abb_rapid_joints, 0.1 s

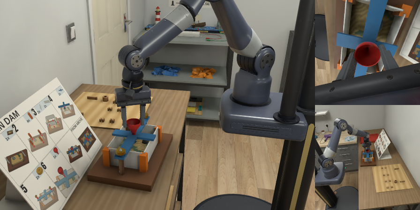R joints -40 47 75 0 58 102, 453 337 984, 0 0 -100, 88 48 0, 49. Torso joints 585. Base. Camera 161 1254 1492, 20 -89 -42, -97 -22 1
MoveAbsJ [-40.5,46.9,75.0,0.1,57.8,101.6], vmax, fine, tool0;
g_MoveTo 48.9;
Set_torso [584.9];
Set_base [0.0,0.0,0.0];

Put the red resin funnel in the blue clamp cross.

MoveAbsJ [-40.5,47.4,75.1,0.1,57.1,101.6], vmax, fine, tool0;
g_MoveTo 39.0;
Set_base [0.1,-0.2,0.0];
